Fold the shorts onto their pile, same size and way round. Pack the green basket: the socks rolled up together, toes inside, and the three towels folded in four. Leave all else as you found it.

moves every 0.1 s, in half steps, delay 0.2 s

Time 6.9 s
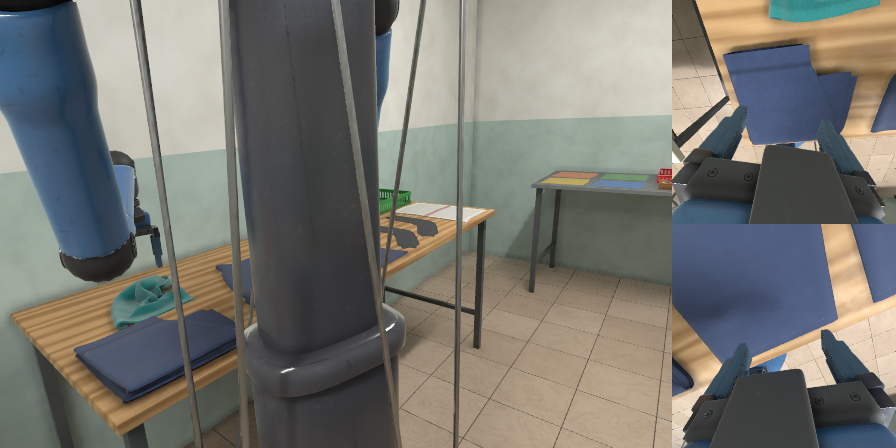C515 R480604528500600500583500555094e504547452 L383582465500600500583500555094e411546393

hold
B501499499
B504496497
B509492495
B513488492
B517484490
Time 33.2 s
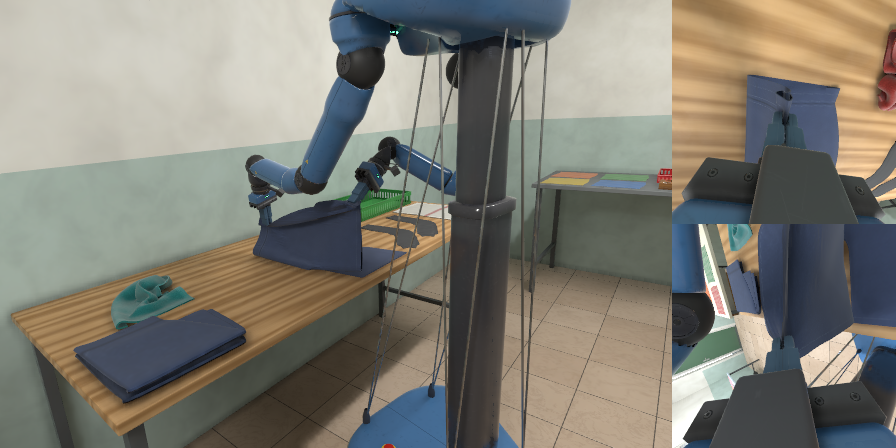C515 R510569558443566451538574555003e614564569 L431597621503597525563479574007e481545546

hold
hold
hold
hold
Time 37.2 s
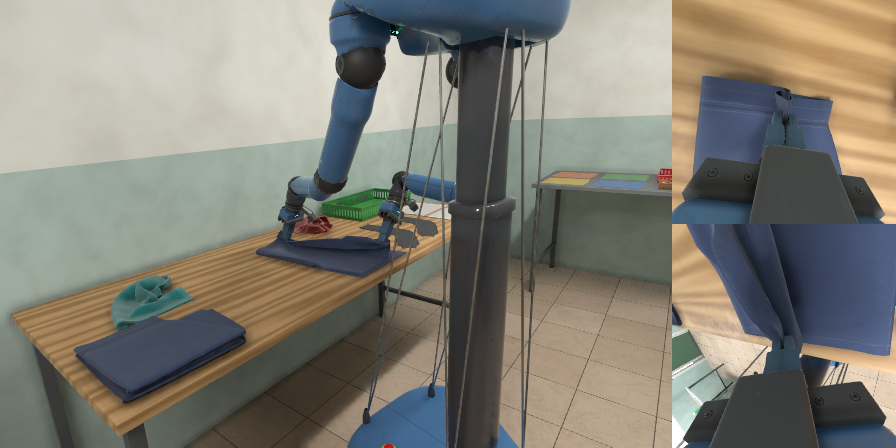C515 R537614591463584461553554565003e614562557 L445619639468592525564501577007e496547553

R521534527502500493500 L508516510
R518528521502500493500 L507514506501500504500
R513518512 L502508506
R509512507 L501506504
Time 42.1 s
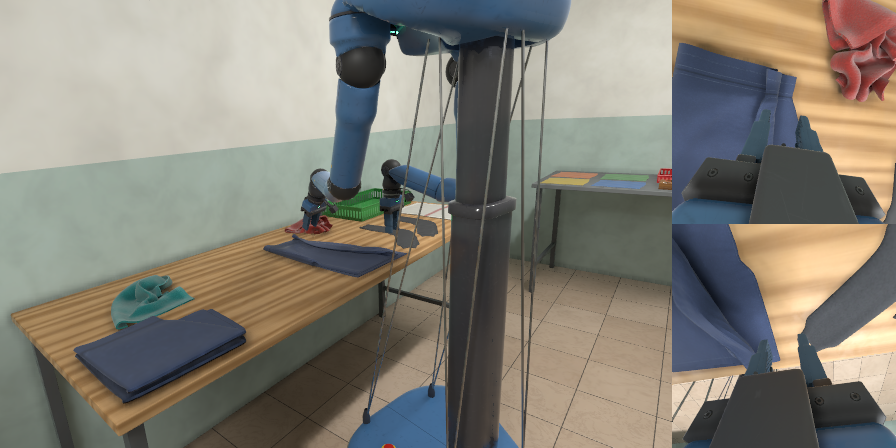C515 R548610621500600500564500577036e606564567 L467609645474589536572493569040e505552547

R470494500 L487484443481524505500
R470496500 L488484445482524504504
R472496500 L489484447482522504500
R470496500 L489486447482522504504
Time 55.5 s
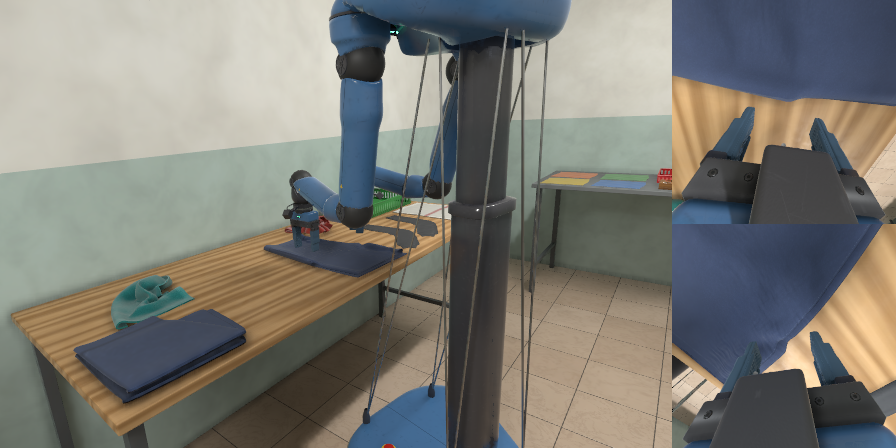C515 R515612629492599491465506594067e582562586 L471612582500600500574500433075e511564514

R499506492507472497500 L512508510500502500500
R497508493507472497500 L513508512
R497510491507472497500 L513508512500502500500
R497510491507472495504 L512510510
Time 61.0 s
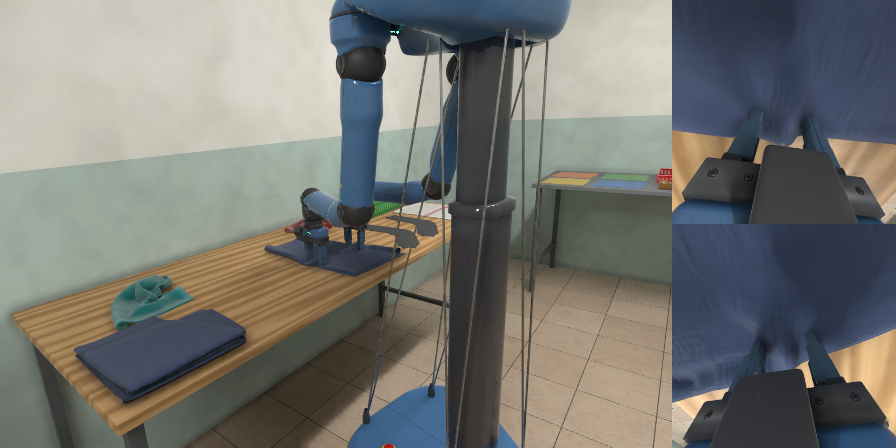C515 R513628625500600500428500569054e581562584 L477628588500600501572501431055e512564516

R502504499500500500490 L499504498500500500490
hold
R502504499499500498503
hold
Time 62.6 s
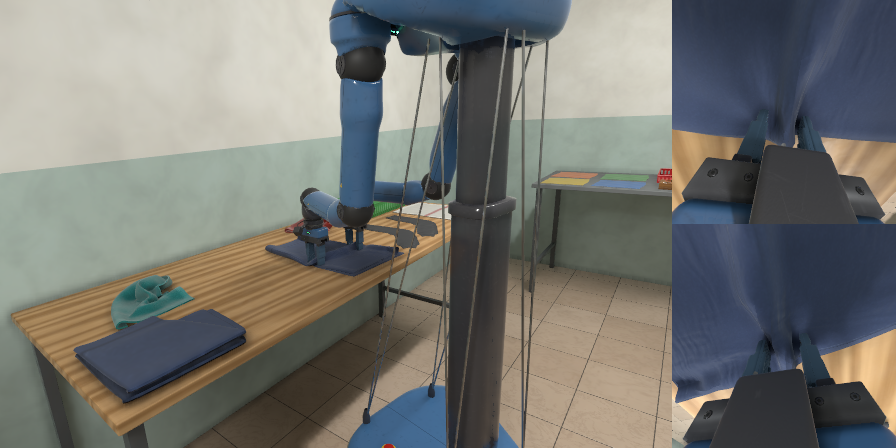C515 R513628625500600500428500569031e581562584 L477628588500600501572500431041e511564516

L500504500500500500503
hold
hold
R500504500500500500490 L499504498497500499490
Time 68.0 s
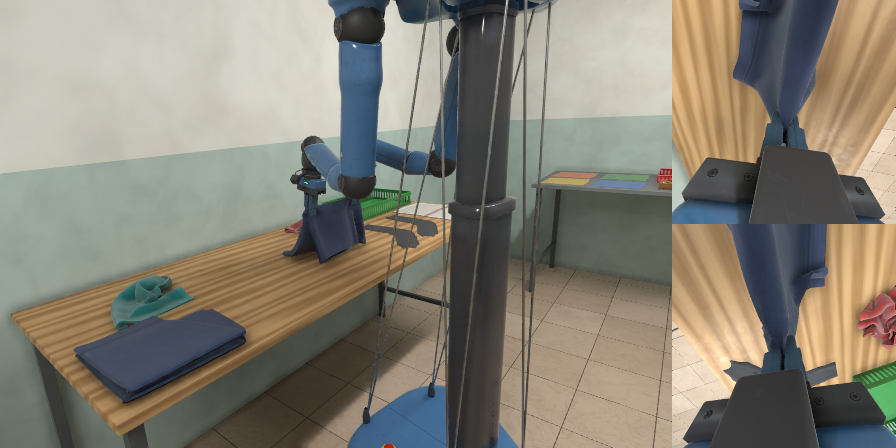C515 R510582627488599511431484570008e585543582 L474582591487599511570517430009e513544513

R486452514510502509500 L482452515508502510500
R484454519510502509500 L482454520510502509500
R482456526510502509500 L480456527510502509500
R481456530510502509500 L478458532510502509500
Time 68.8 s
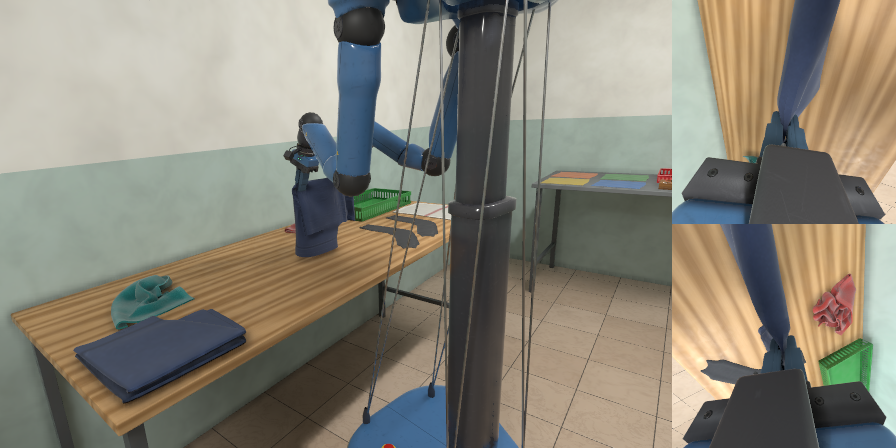C515 R502560637474593527437463568008e578542586 L465560602474593527564537432009e509542523

R473466553510504509500 L470464556512502510500
R470466556510504509500 L467466559512502508500
R469468561512504510500 L464470563512504508500
R469474561512502508500 L466474564511504511500
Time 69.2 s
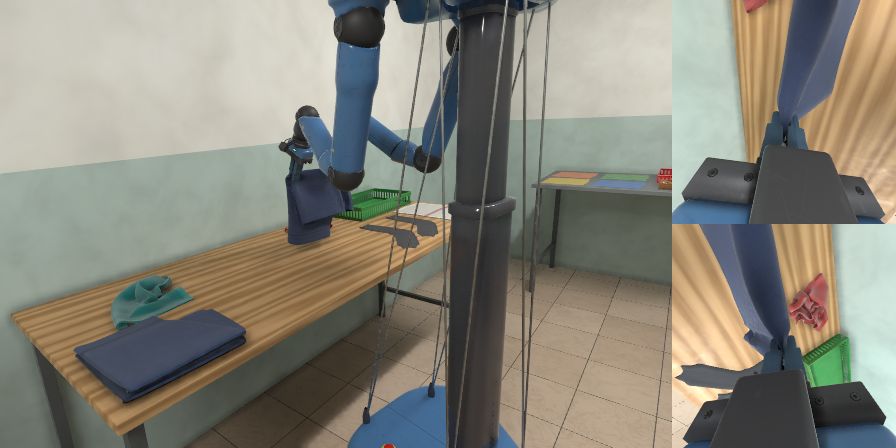C515 R496553648469589534441454566008e572539591 L458553614468588535559547434009e505540531

R473478553509502507500 L470478558510502509500
R478482544509502507500 L475482548509502507500
R486488531508502505500 L482488532506502504500
R492492518 L490492519503502503500
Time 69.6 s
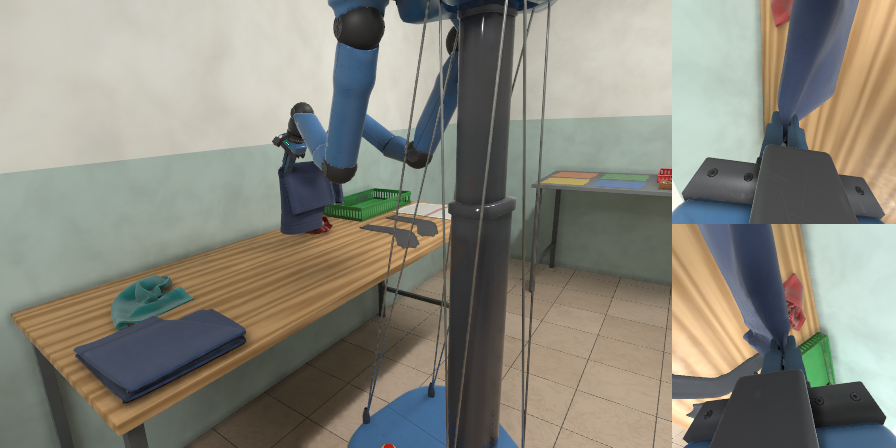C515 R489548661464584541446445564008e568536596 L451548627464584541555555437009e501536539

R496494508 L496494508
hold
hold
hold
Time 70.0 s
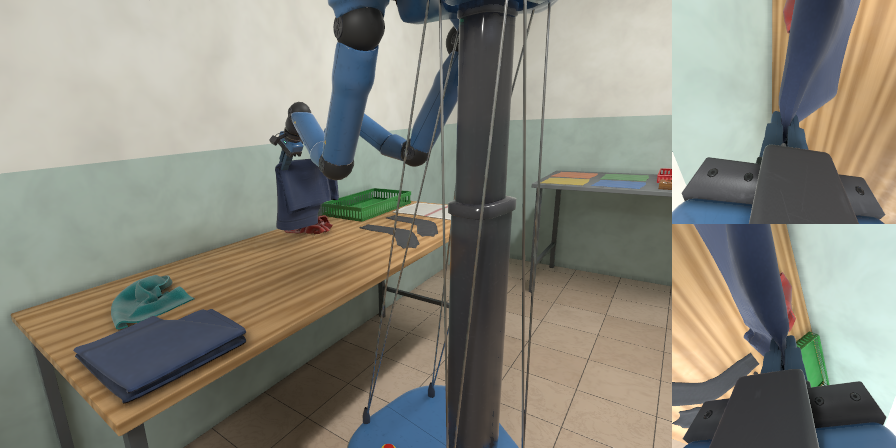C515 R488547665463582543447443563008e566535597 L448546631463582543553557437009e500535541

hold
hold
R502498499
L501498497
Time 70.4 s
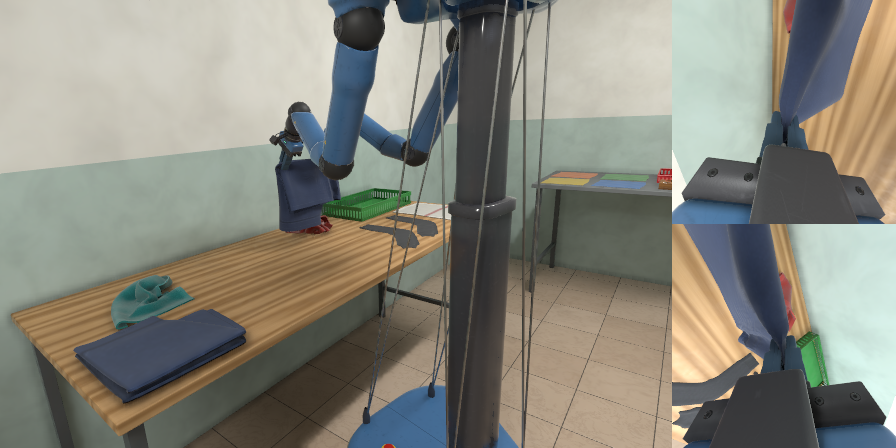C515 R488547665463582543447443563008e567535597 L449546631463582543553557437009e500535541

hold
hold
hold
hold
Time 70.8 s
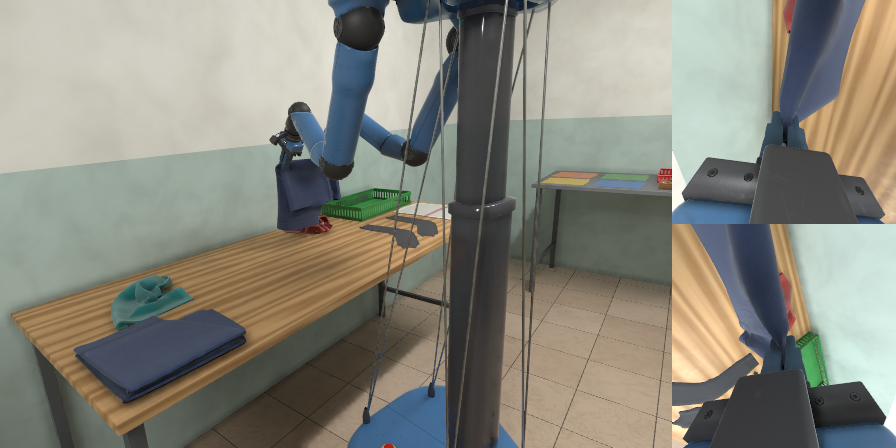C515 R488547665463582543447443563008e567535597 L449546631463582543553557437009e500535541

hold
hold
hold
hold
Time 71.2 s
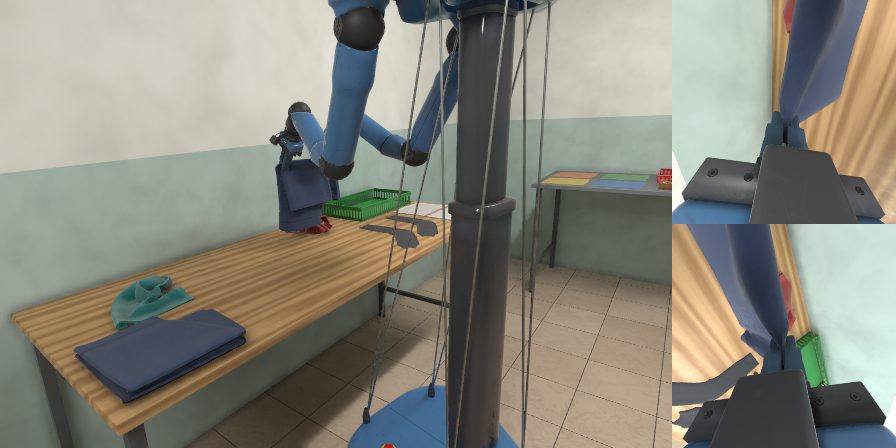C515 R488547665463582543447443563008e567535597 L449546631463582543553557437009e500535541

hold
hold
hold
hold
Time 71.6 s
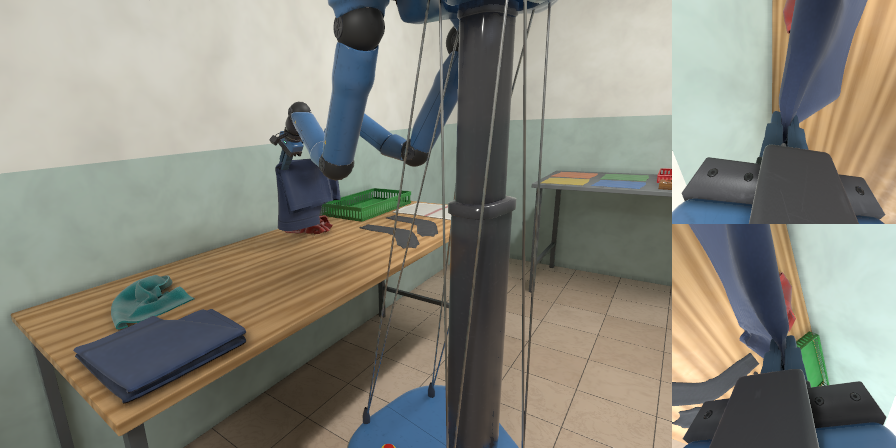C515 R488547665463582543447443563008e567535597 L449546631463582543553557437009e500535541

hold
hold
hold
hold
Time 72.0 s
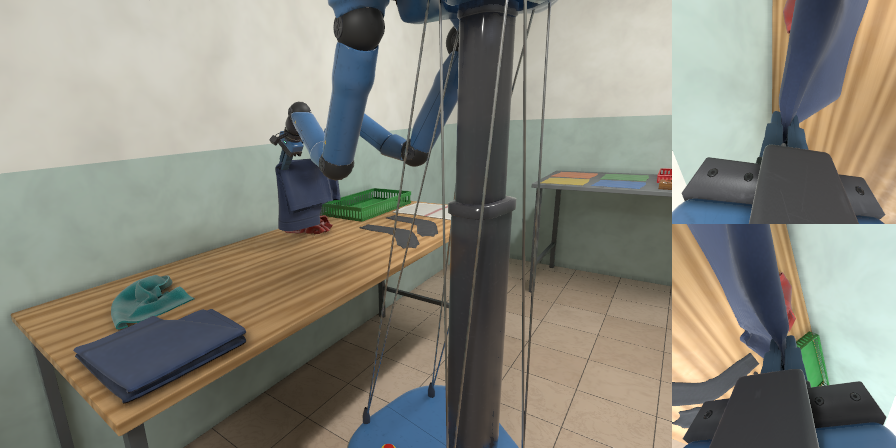C515 R488547665463582543447443563008e567535597 L449546631463582543553557437009e500535541

hold
hold
hold
hold
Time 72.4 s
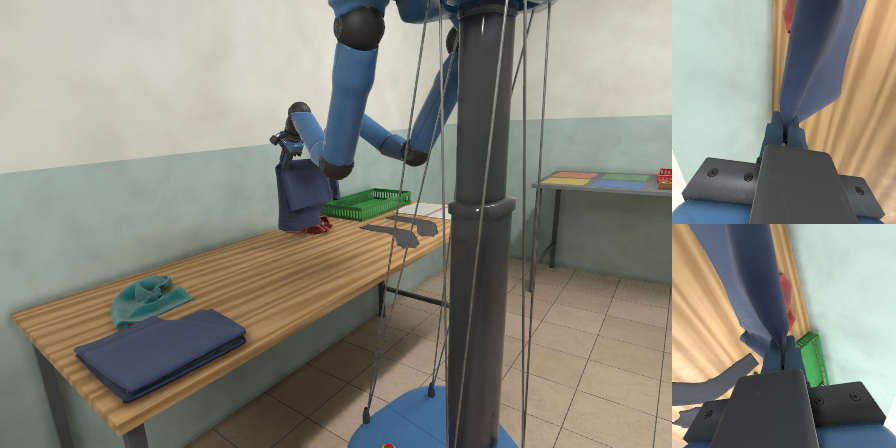C515 R488547665463582543447443563008e567535597 L449546631463582543553557437009e500535541

hold
hold
hold
hold
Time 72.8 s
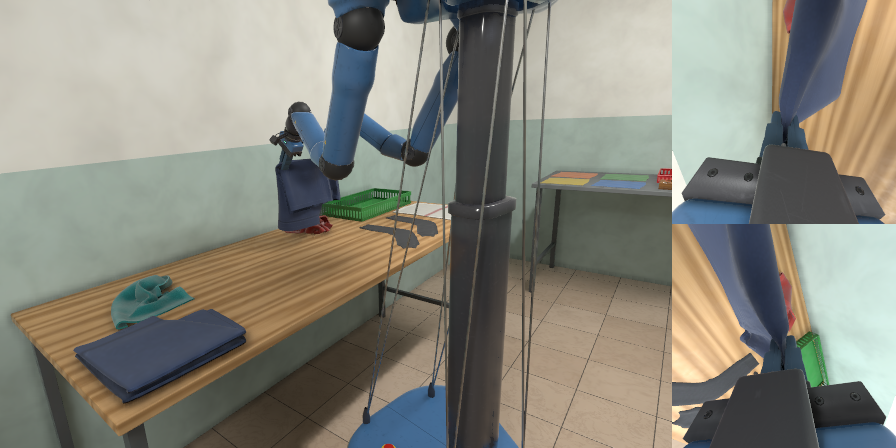C515 R488547665463582543447443563008e567535597 L449546631463582543553557437009e500535541

hold
hold
hold
hold
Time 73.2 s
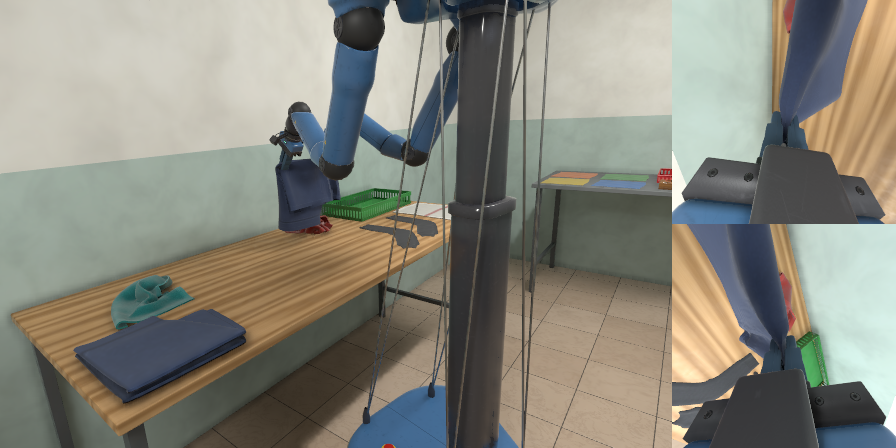C515 R488547665463582543447443563008e567535597 L449546631463582543553557437009e500535541

hold
hold
B499502500
B498506501
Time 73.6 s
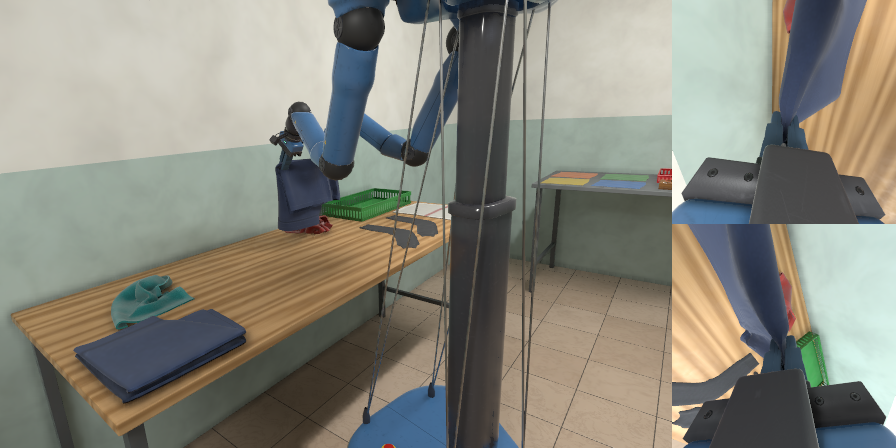C515 R488547665463582543447443563008e567535597 L449546631463582543553557437009e500535541

R501496497 B497510502
B495514502
B493518503
B492522503
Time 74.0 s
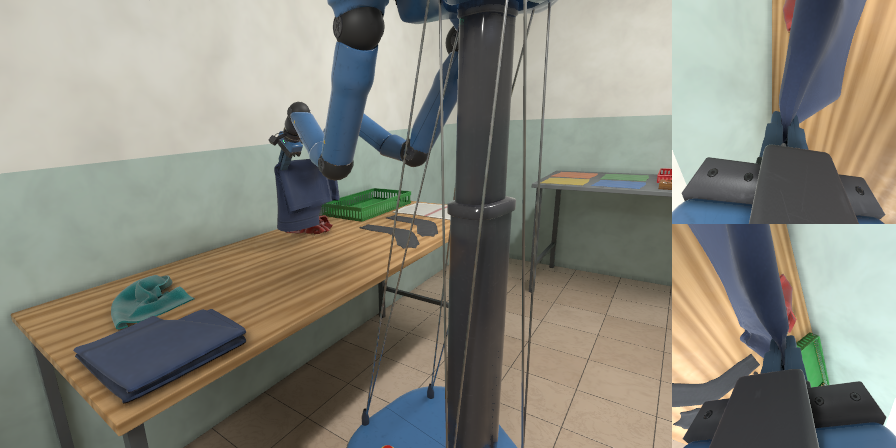C515 R486547662463582543447443563008e564535594 L447546629463582543553557437009e498535537

B492525504
B490528504
B489531505
B488535505
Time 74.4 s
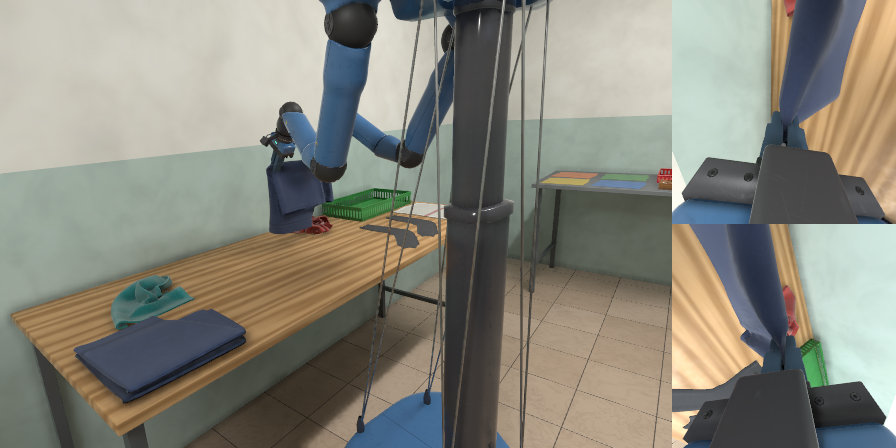C515 R479546652463582543446443562008e558535584 L440546617462582543554557438009e492535526

B487538506
B486540507
B485542507
B484545507
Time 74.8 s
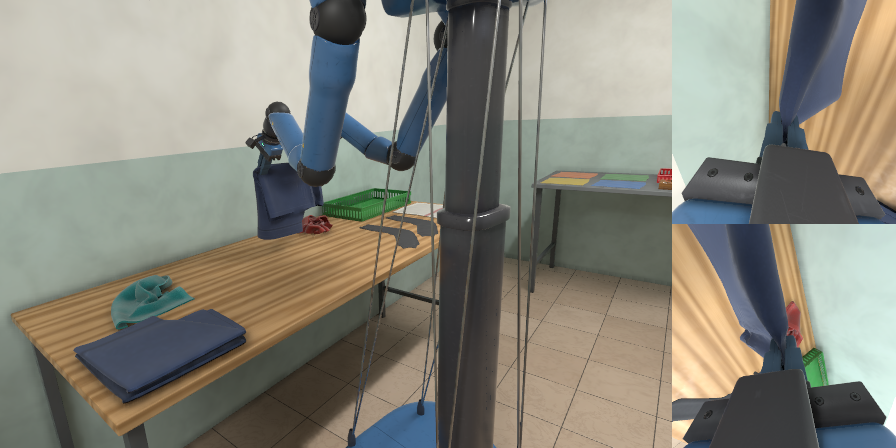C515 R468547636462582542445443561008e548535568 L430546601462582542555557439009e483535510

B483547507
B482549508
B482550508
B482551508
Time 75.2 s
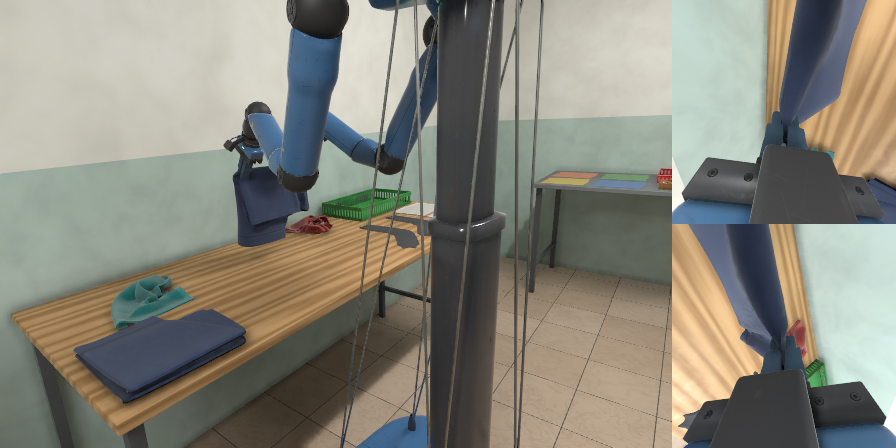C515 R455546615461582541443443560008e536535548 L418546579461582541556557440009e473535488

B482552508
B481553508
B481554508
B481554509
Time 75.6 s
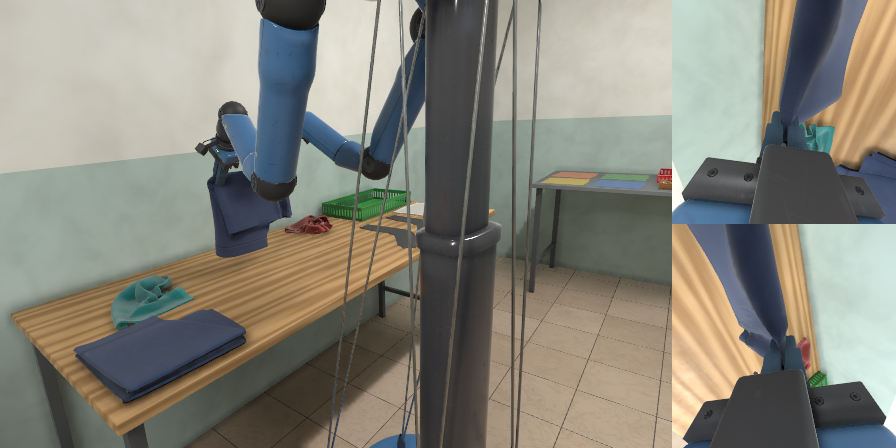C515 R440546590460582540442443558008e523535526 L404546554460582540558557442009e461535465

B481554509
B481553508
B481552508
B482550508
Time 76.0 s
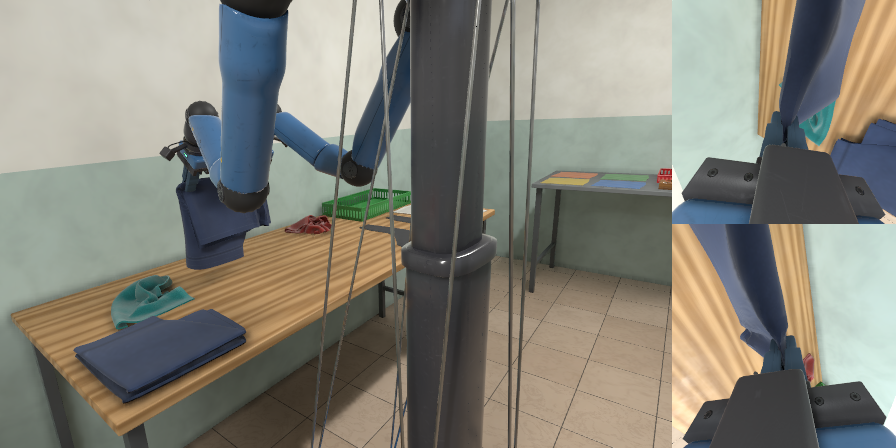C515 R426546564459582539440443557008e510535503 L391546527459582539559557443009e450535440

B482549508
B483548508
B484547507
B485544507
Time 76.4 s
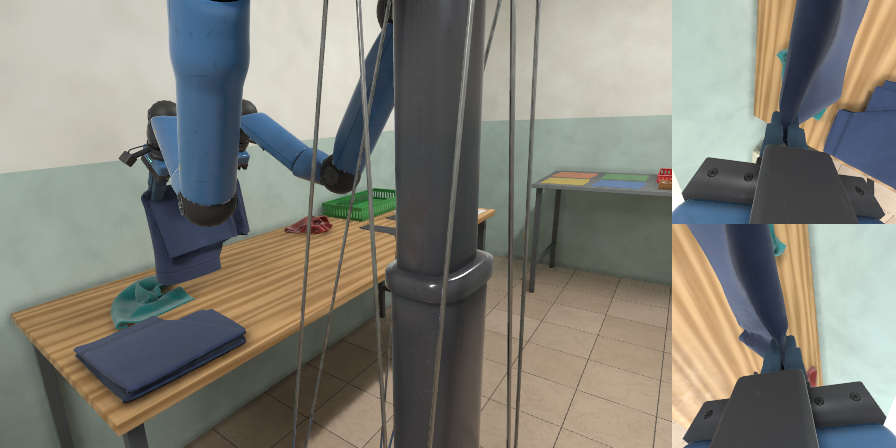C515 R415546543458582539439443555008e502535486 L380546505458582539560557445009e443535422

B485542507
B486539506
B487536505
R503498503501500502500 B488533505
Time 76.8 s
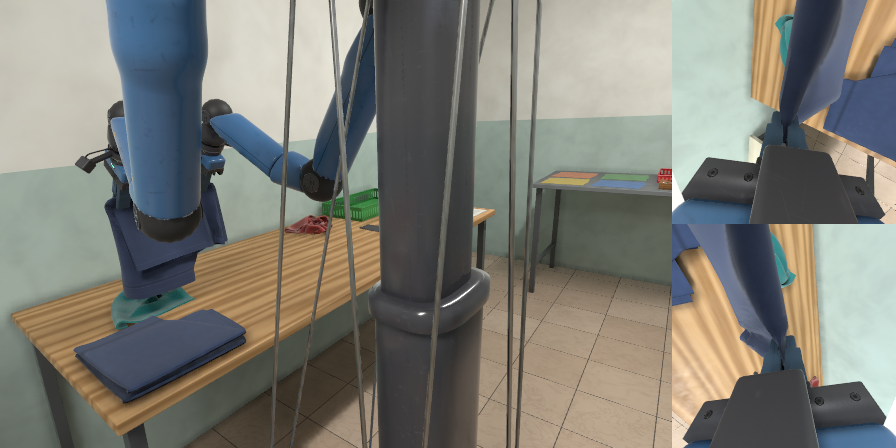C515 R402546519457582537438443554008e490535462 L369546479457582537562557446009e433535396

B489531505
R503500501 B491527504
B492523504
B493520504
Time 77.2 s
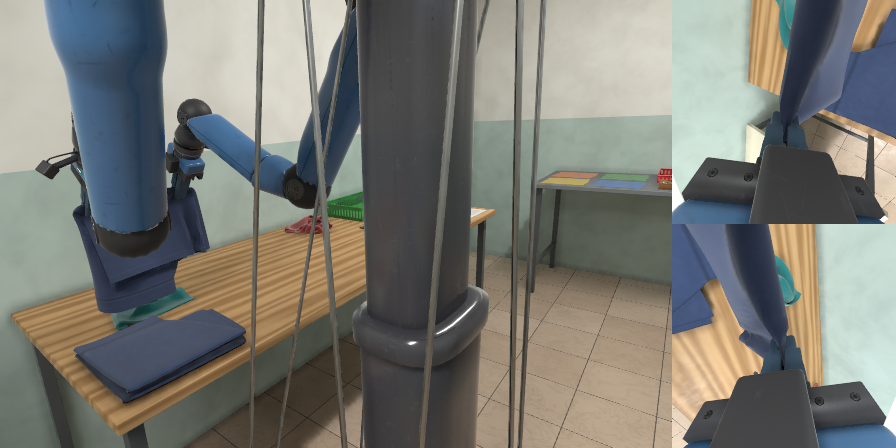C515 R396546505456582537438443553008e485535451 L363546465456582537563557447009e429535385

B494517503
B496512502
B497508501
B498505500
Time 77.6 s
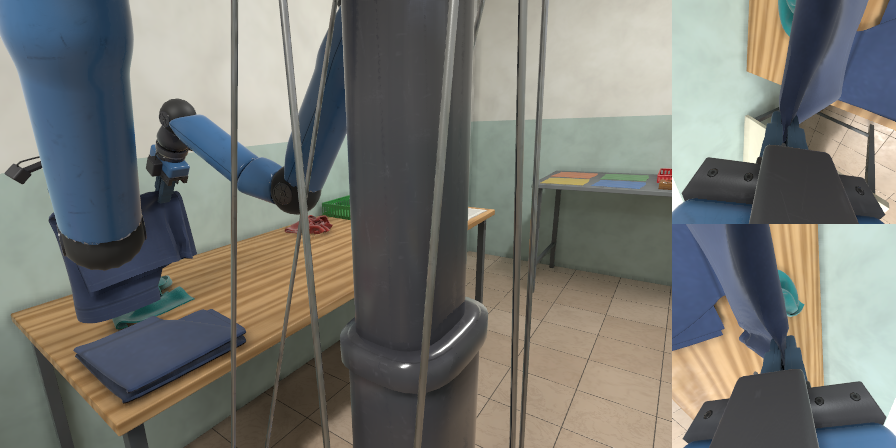C515 R391546493456582537437443552008e480535440 L358546453456582536563557448009e424535373

hold
hold
hold
hold
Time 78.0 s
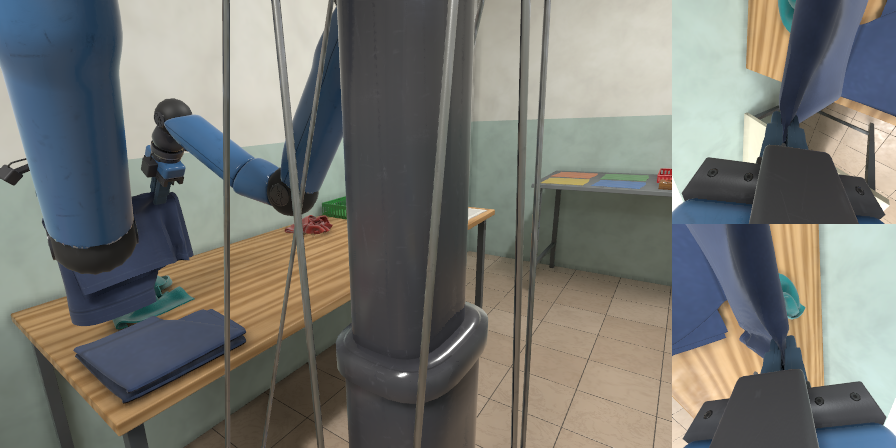C515 R390546492456582537437443552008e480535439 L357546452456582536563557448009e424535372

hold
hold
hold
hold
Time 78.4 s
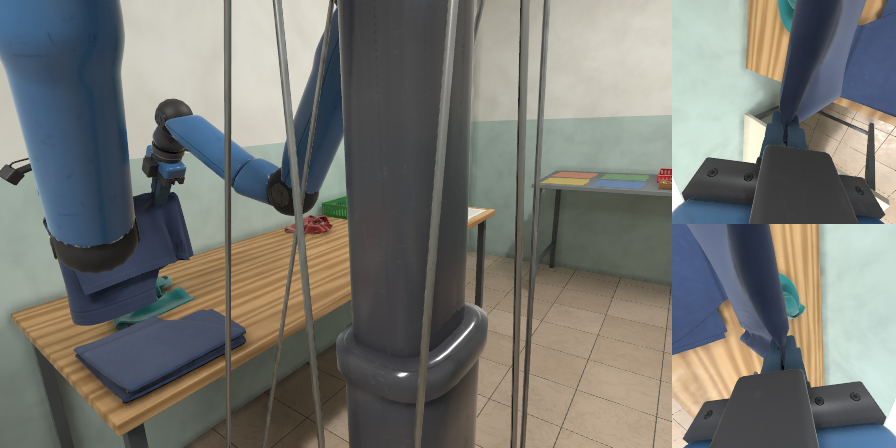C515 R390547492456582536437443552008e480535439 L357546452456582536563557448009e424535372

hold
hold
hold
hold
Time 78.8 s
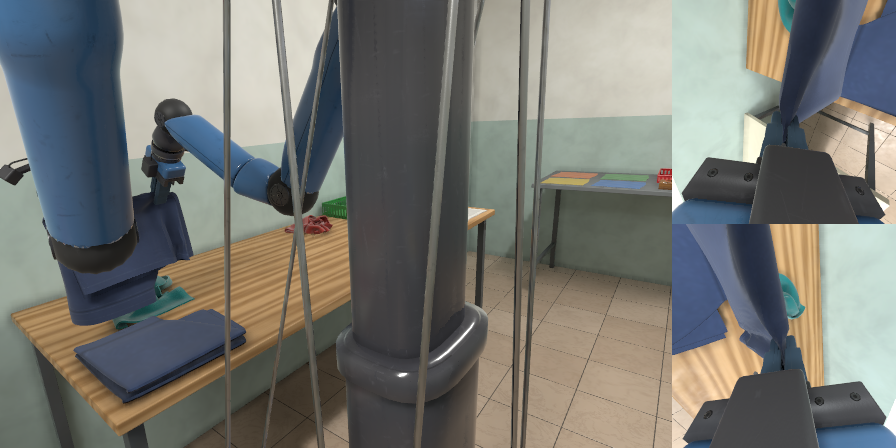C515 R390546492456582536437443552008e480535439 L357546452456582536563557448009e424535372

hold
hold
hold
hold
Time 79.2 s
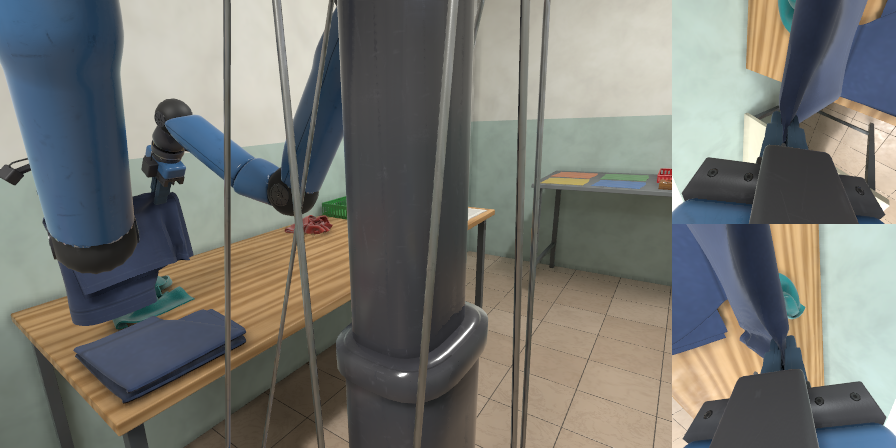C515 R390546492456582536437443552008e480535439 L357546452456582536563557448009e424535372

R499506503 L499506503
R495514504 L495514504501500502500
R493522505503500501500 L491524505503500503500
R491530505503500503500 L491530505503500503500
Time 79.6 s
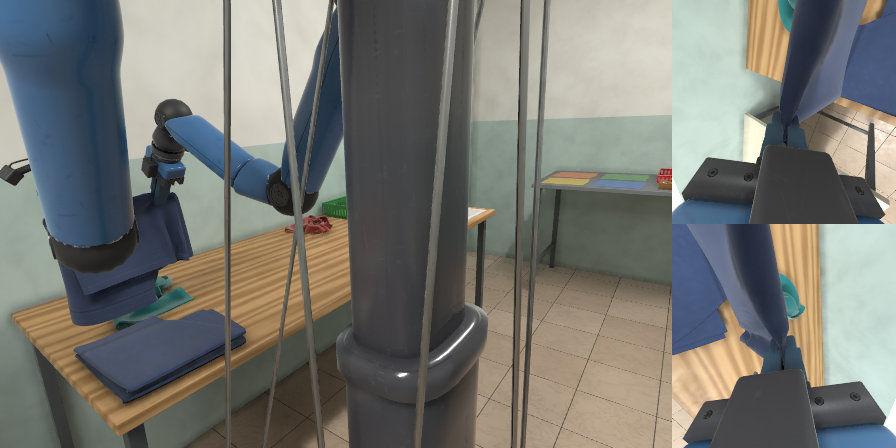C515 R390548492456582536437443552008e480535439 L357547452456582536563557448009e424535372

R495536504504500505500 L493536505503500503500
R499540503504500505500 L497540503504500505500
R502540499504500505500 L502542499505500507500
R505538496507500506500 L505538496505500507500
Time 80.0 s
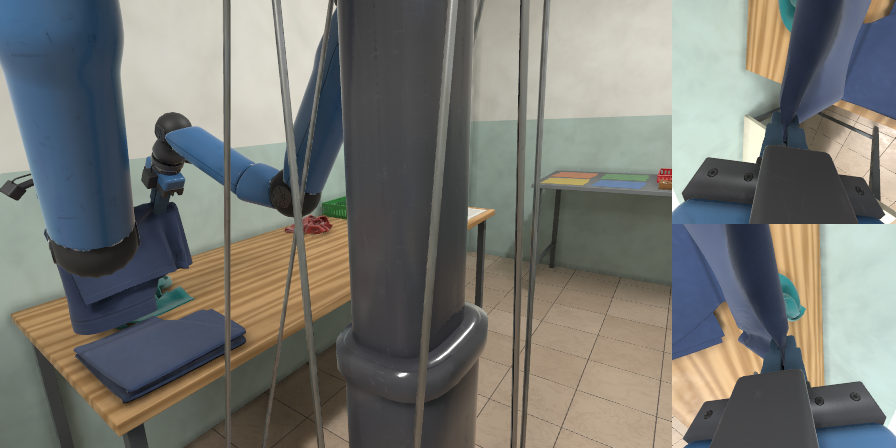C515 R388554493454580538438441551008e482536438 L355554454454580538562559449009e425536370

R513538489507500506500 L511538489505500507500
R518536485505500507500 L518536485507500506500
R521536482505500507500 L523536481507500506500
R523536481507500506500 L523536481505500507500
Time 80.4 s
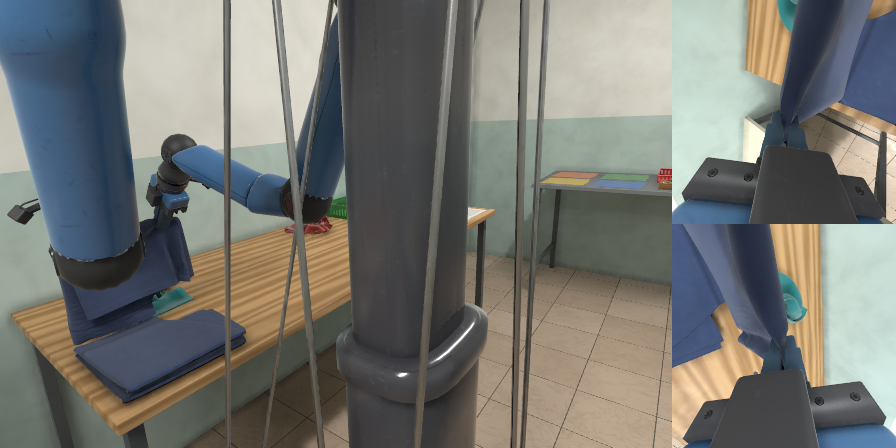C515 R390564492451577541441436549008e489540434 L357564453450577541559564451009e431540363

R523534481507500506500 L521536482504500505500
R522534483504500505500 L521534482503500503500
R522536483503500503500 L523534481503500503500
R523536481503498503500 L523534481504500505500
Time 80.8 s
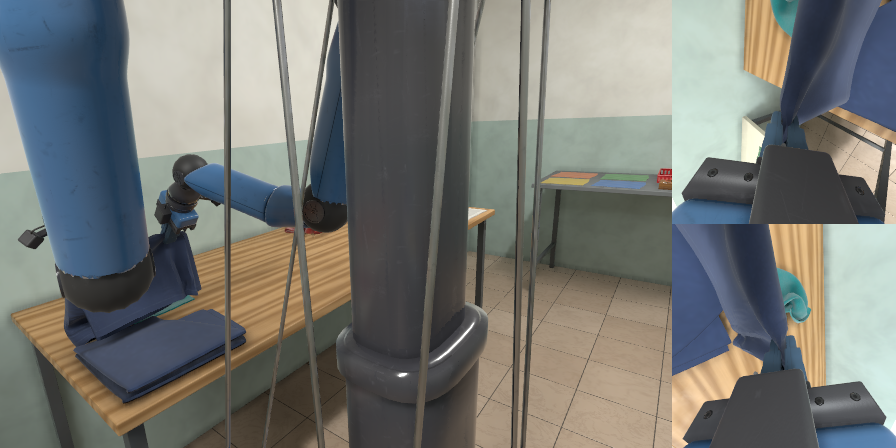C515 R394572488447573544444431546008e498543429 L362572449447573544556568454009e436542356

R525534480504500505500 L523534481
R525530480 L525532480501500504500
R521526482501500502500 L521528482
R518522485501500502500 L518522485501500502500
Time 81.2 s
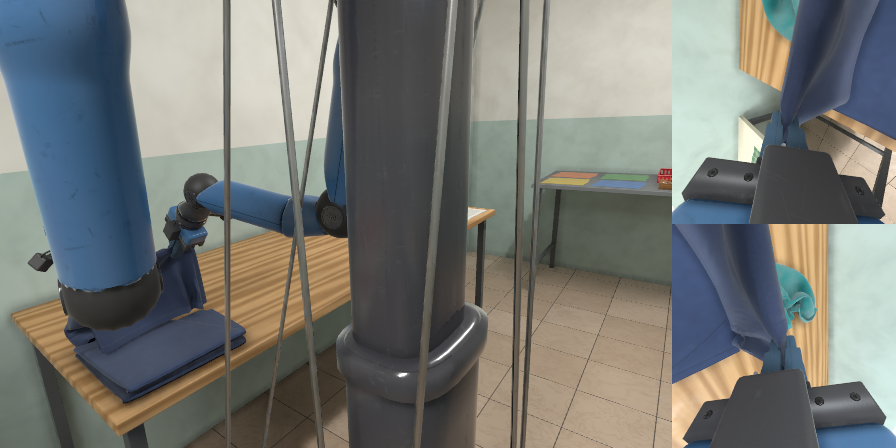C515 R399580484445570546446429545008e506544426 L366580445446571545555571455009e441544349

R512516491 L511516489
R509510495 L506508493
L505504496
R502500499
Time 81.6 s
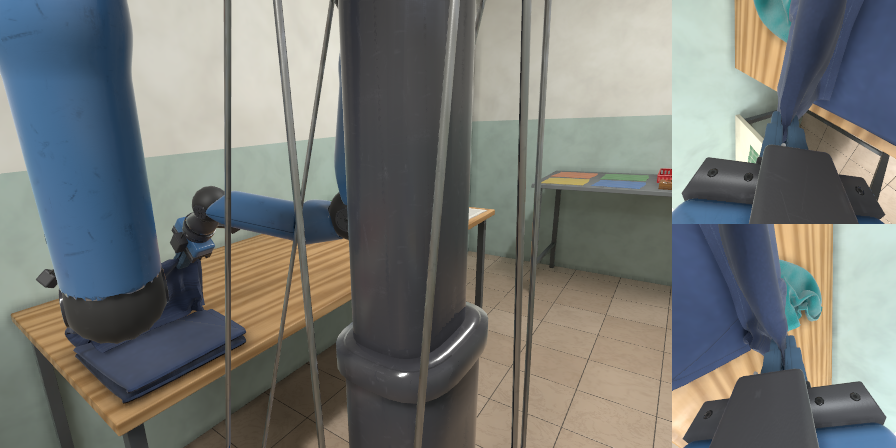C515 R402584481445570546446428544008e509545424 L370584442445570546554572456009e443545346

hold
hold
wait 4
R498492501 L498492501
R497482503497500497500 L496484501499500496500
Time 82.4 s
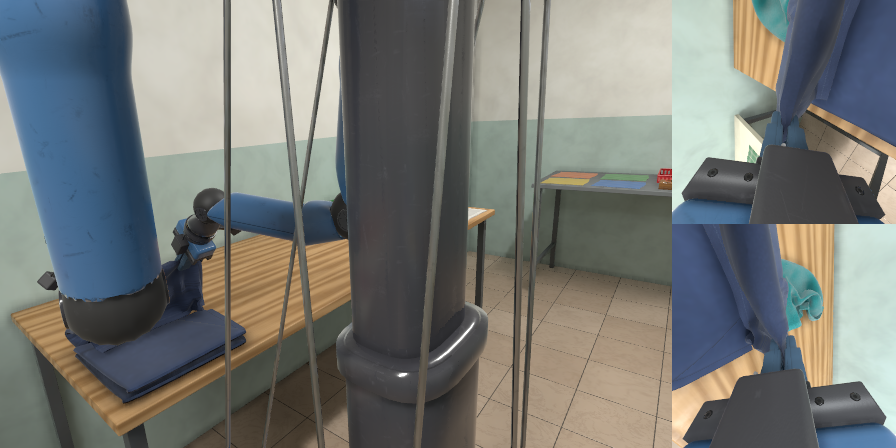C515 R403585481445570546446428545008e509545424 L370585441445570546554572455009e443545346

R495472504495500493500 L493474505495500493500
R492466507493500492500 L490466508493500492500
R487462511491500488500 L489462511489500489500
R484460514491500486500 L485458512489500487500
